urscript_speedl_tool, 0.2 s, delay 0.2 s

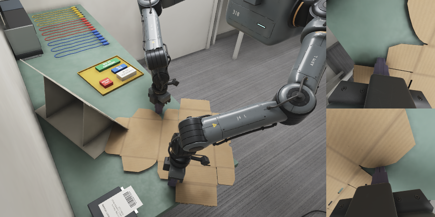R 4 790 788, 0 100 1, -72 -1 69, 0. L 57 788 422, -13 99 -8, 12 10 99, 0. Base. Camera 1622, 2 70 71, 100 -3 0

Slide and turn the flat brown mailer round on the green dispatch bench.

speedl(in_tool([0.013, 0.005, 0.000, -0.01, 0.05, -0.01]), a=5) # right
rq_move(241) # right
speedl(in_tool([-0.008, 0.005, -0.001, -0.01, -0.02, -0.01]), a=5) # left
rq_move(254) # left
set_base([-0.002, 0.000, 0.00])
